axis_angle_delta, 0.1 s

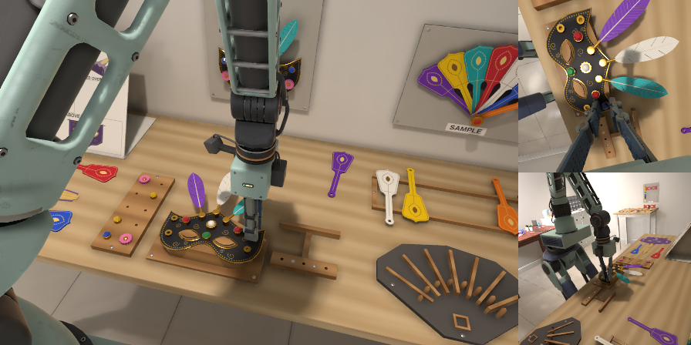R 415 -140 63, -1 0 -100, 100 -2 -1, 20. Camera -31 -232 615, 73 14 -67, 21 -98 3

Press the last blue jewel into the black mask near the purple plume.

position: -0.1 0.7 1.9; rotation: -0.54 -0.75 -0.37 0.1; gripper: 2.3
